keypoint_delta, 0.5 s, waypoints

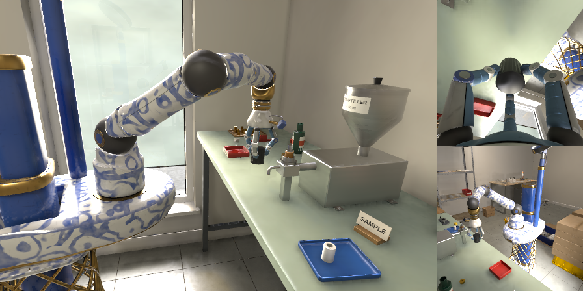R 143 287 837, -1 100 0, -99 -1 -15, 41, tips 0 -28 146, 25 14 146, -25 14 147. Base. Camera 396, 1 30 95, 100 -2 0

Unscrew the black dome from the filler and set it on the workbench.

R496568506485501502515501501t500512496i482492493m518492493 B500500500
